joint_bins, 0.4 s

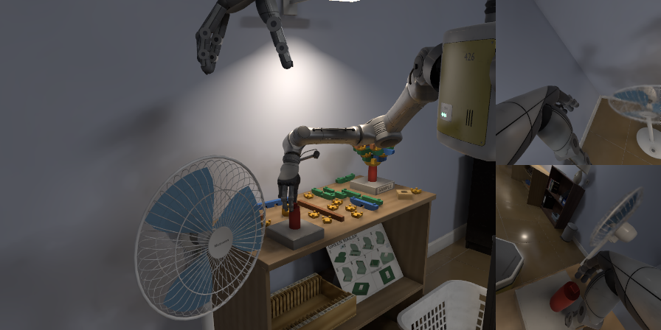R joints 2 52 -6 104 84 -74 -55, 477 -417 130, -3 3 -100, 38 93 2, 66, tips 12 10 134, 25 92 136, 7 92 135, -11 43 71. L joints -49 136 71 116 92 -63 63, 599 269 630, 0 0 -100, -100 0 0, 104, tips 9 10 133, 25 -112 135, 6 -113 135, -11 -113 131. Torso joints 888. Base. Camera 586 893 629, 3 -97 -26, -100 -2 -5

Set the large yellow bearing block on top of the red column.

121 145 149 112 148 123 88 163 128 128 128 128 128 128 128 128 128 128 128 128 128 128 128 128 128 128 128 255 128 128 128 128 128 128 128 128 128 128 128 128 128 128 128 128
